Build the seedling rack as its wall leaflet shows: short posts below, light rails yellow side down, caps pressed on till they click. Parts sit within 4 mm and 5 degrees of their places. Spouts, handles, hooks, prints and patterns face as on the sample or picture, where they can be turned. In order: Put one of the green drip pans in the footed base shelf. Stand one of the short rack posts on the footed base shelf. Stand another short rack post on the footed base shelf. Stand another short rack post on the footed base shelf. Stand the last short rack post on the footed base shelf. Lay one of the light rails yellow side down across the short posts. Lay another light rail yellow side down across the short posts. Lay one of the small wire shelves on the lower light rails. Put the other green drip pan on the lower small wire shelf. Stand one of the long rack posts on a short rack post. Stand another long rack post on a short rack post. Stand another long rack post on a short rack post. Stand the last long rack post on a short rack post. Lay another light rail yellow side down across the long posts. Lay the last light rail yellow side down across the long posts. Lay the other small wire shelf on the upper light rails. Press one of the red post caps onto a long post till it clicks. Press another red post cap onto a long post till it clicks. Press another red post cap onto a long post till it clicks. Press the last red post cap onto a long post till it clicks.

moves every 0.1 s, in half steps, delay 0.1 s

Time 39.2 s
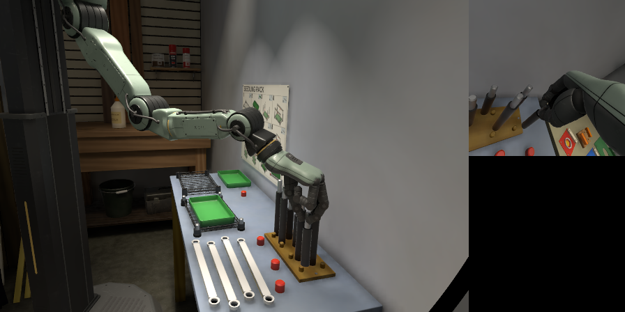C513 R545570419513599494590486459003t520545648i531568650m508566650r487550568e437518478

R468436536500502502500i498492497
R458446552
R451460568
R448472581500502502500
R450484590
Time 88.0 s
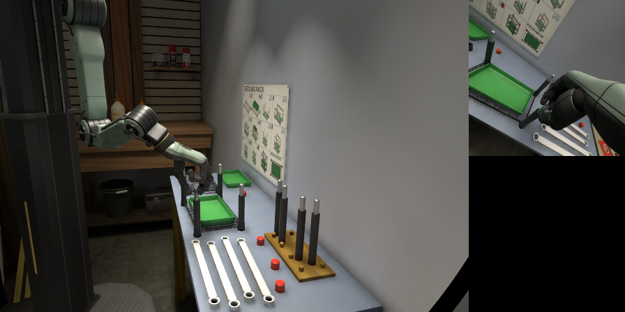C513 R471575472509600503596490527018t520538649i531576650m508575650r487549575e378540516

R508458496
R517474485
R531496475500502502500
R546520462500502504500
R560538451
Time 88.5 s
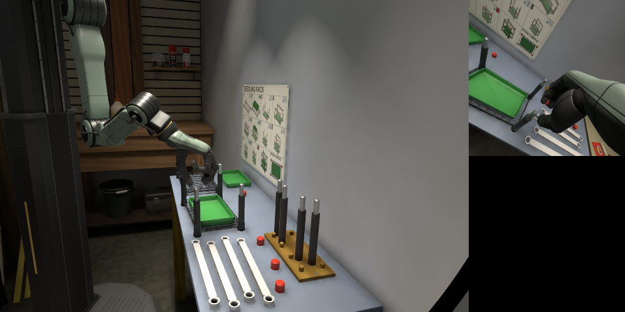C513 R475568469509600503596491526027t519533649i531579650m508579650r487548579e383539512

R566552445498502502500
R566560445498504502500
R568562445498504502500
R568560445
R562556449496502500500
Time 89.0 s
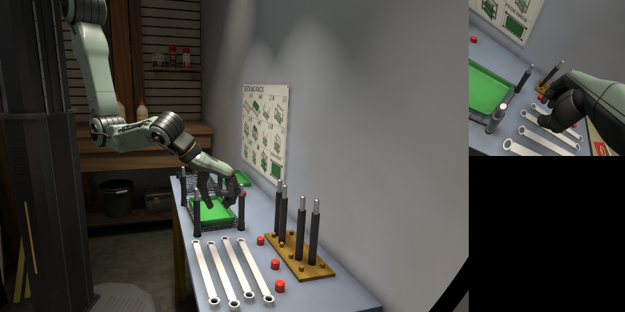C513 R492582454505600503597494524027t519533649i531579650m508579650r487548580e398535498

R558554451496502500500
R554550455498502500500
R548544462498502500500
R542538466496502500500
R533530472
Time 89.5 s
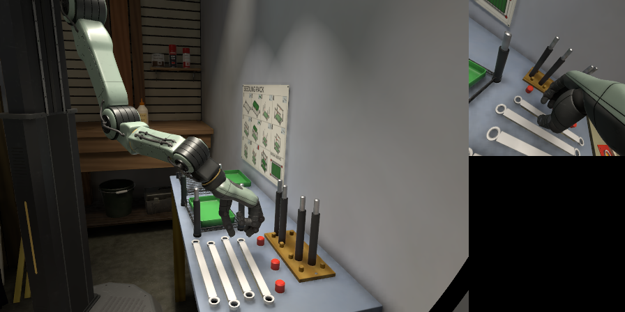C513 R507596442503600502597496523027t519533649i531579650m508579650r487548580e414526485

R523522481498502498500
hold
R502502498
hold
hold
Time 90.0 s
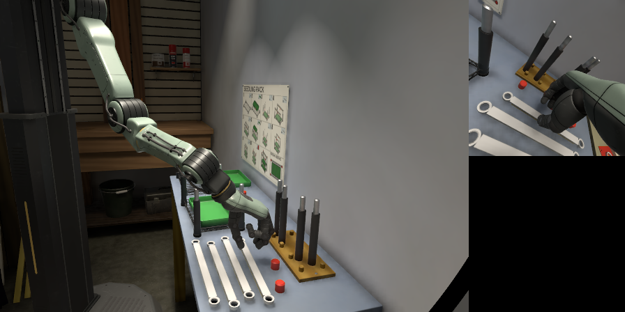C513 R513601437503600501597496522027t519533649i531579650m508579650r487548580e420521480

hold
R502512500
R504524500
R504530500
R502532500
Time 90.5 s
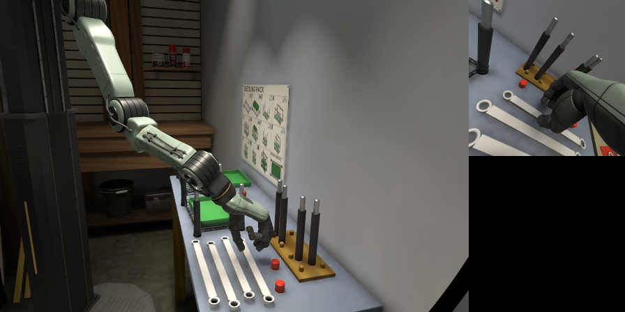C513 R513603437504600501597496522027t519533649i531579650m508579650r487548580e421520479

R500528500
R500520500
R504516500
R508510502
R506506502500500502500
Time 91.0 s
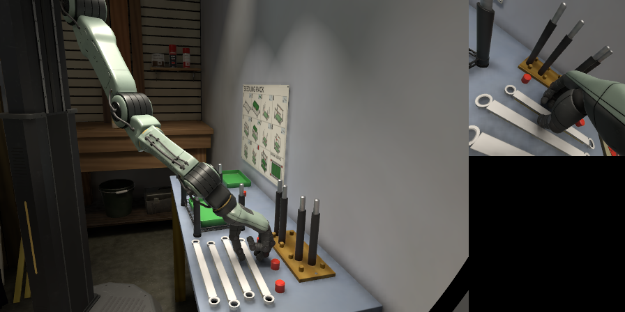C513 R514610437504600501597496522027t520533649i531579650m508579650r487548580e425516476

hold
hold
hold
Rt500505500i500495500m500497500
Rt500507500i500494500m500495500
Ri500494500
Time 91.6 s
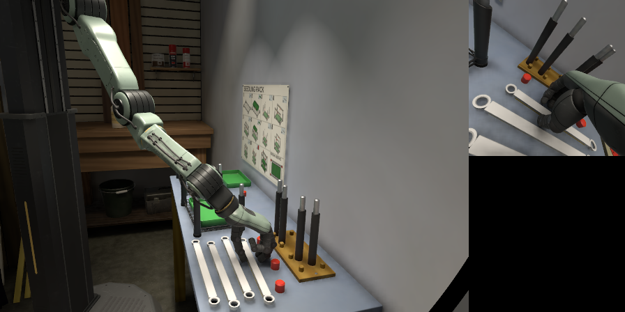C513 R514611437503600501597497522026t520534649i531578650m508579650r487548580e427515475

Rt500506500i500494500m500495500
Rt500500499i500499499m500495500
Rt500500499m500495500
Rt500508498i499494499m500498499
Rt502521494i498489497m500495497r500500497
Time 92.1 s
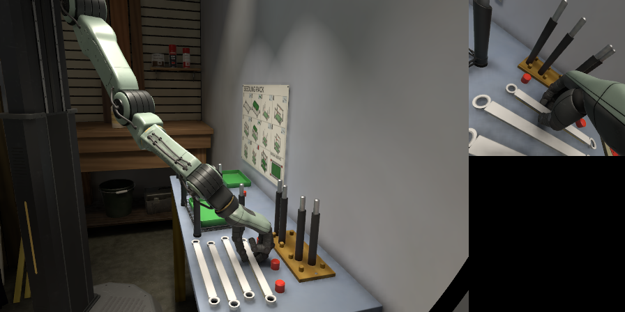C513 R514611437503600501597497522016t519537649i531573650m508573650r487548580e427515475

Rt503531490i497485496m499490495r500500496
Rt504531488i497484494m499488494
Rr500500497
Ri497483494m499487494r500500497
Rt504529489r500500497
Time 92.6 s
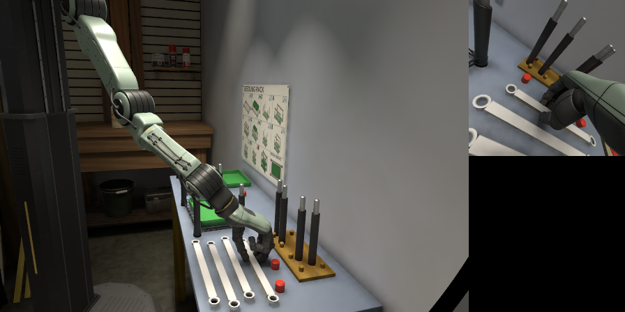C513 R514611437503600501597497522013t519540649i531572650m508573650r487549575e427515475

Rr500501497
Rr500501497
R500494500
R500480500r500501497
R500462500
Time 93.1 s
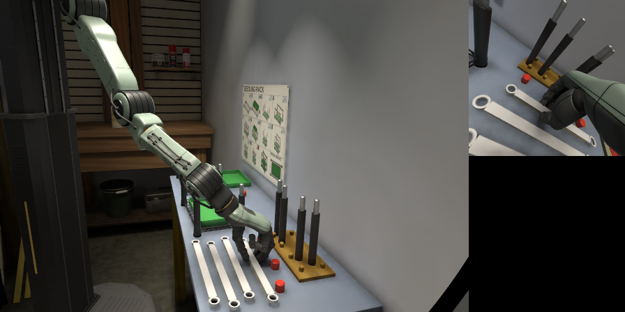C513 R514610437503600501597497522013t519540649i531572651m507573650r487550570e426515475

R500444502
R496432508500498500500r500501498
R491428514
R487428521500498500500
R483430531500496500500
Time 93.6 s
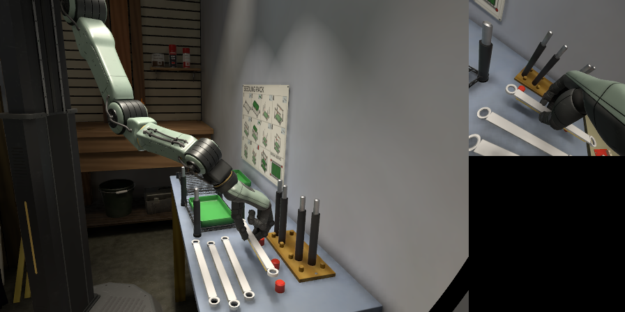C513 R513593439503600500597497523013t519540649i531572651m507573650r487551567e419522481

R478432541
R472434553502496500500
R467436568502496500500
R466440580500496502500
R468448590500496502500
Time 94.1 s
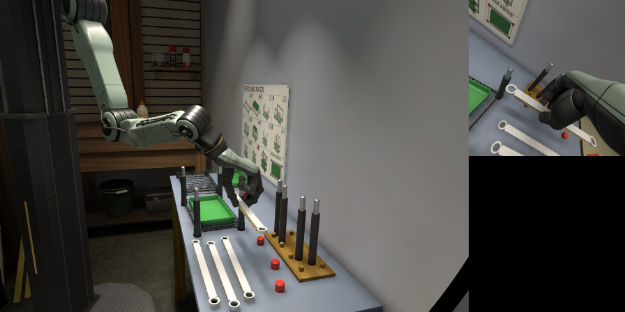C513 R506575453504600500597496526013t519540649i531572651m507573650r487551567e410530492

R472458595502496500500
R474466597502496500500
R479472601502496502500
R483478605500496502500
R485486607
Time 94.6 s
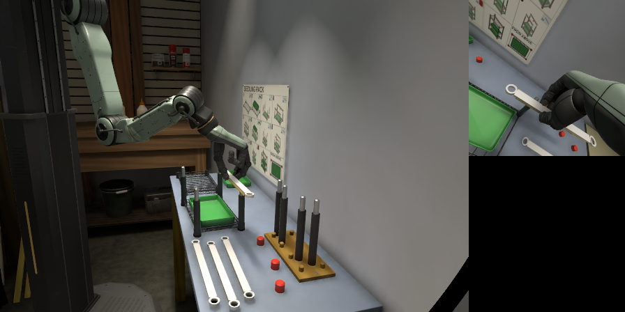C513 R499565480503600500596497529013t519540649i531572651m507573650r487551567e399536505

R489492607502496500500
R491498605i497482493r500501500
R491502607
R493508602502498500500
R496512592502496500500
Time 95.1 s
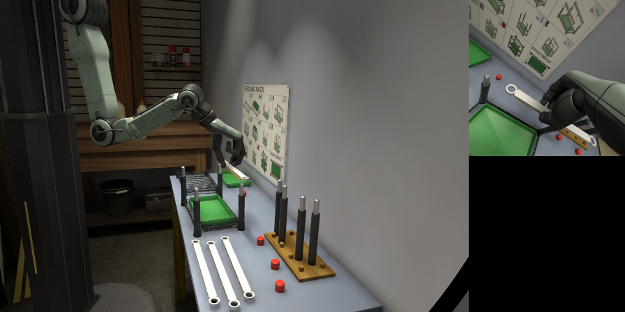C513 R496564509503600500595497531013t519540649i530572651m507572650r487552567e390539514

R498514576
R499510554
R499506532
hold
hold
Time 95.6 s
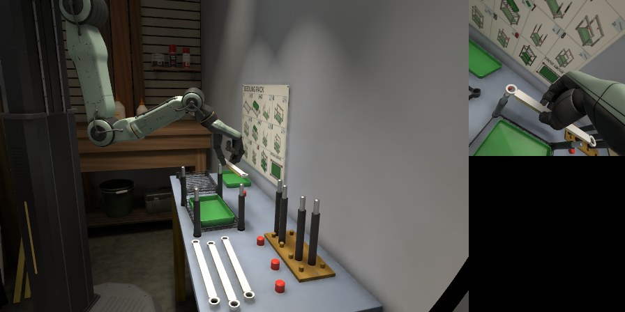C513 R495566524503600500595497532013t519540649i530572650m507573650r487552567e386539518

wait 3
Rt505528489
hold
hold
R496514502
R494528502502504498500
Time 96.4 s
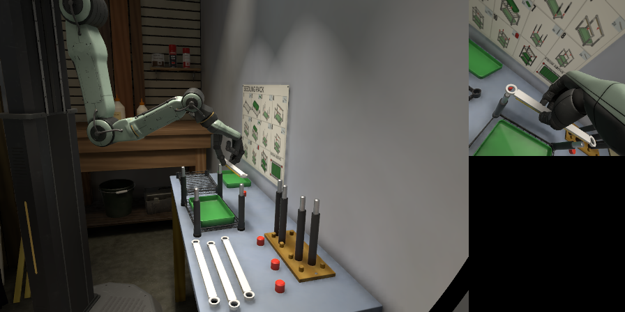C513 R495566524503600501595496532013t519540649i530572650m507572650r487552567e386539518

R494532500
R498528500
R500528500
R500528500
R500528500
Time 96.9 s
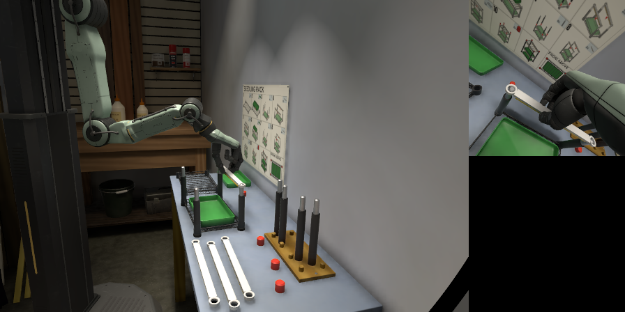C513 R494575525504600502595496530013t519540649i530571650m507572650r487552567e382539518

R500526500
R500524500
R500522500
R500514500
hold
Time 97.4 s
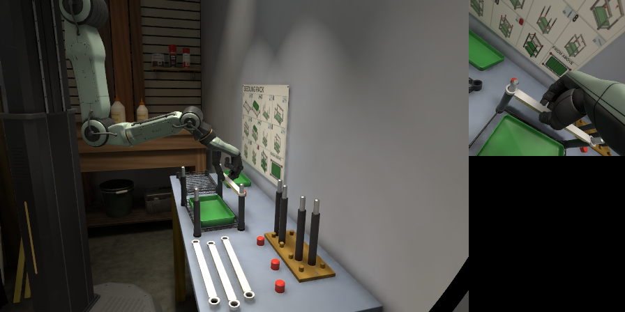C513 R494582525504600502595496530013t519540649i530571650m507572650r487552567e380539518

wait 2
Rt504521493i498486495m500491496
Rt501507498i499495498m500497498
Rt500499500i500501500m500501500
hold
Ri500501500m500501500
Rt500500499i500501500m500501500
Rt500498500i500503500m500503500
Rt501495500i500507500m500506500r500498504
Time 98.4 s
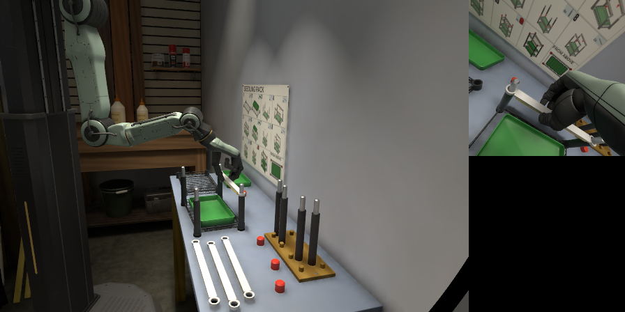C513 R494582525504600502595496530017t518538649i531574651m507575650r487552567e380540518

Ri500505499m500505500r500497507
Rt501498500i500502499m500502500r500497509
Rm501499500r500498507
Rr500499505
Rr500500503
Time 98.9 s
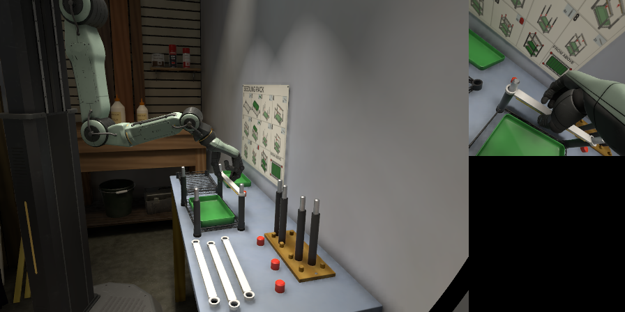C513 R494582525504600502595496530026t519534649i531579650m508579650r487548576e380539518

Rr500500502
hold
R500496500t500499500i500501500m500501500r500500501
R500482500
R500466498
R500450490
